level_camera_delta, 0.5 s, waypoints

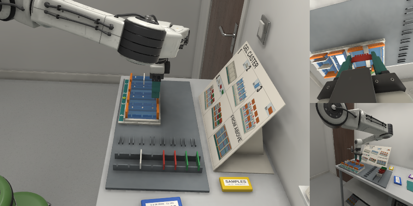R 31 604 965, 0 100 0, -1 0 -100, 59. Base. Camera 707, 3 57 82, 100 -5 0

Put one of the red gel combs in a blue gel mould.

R493511594500500500490 B500500500
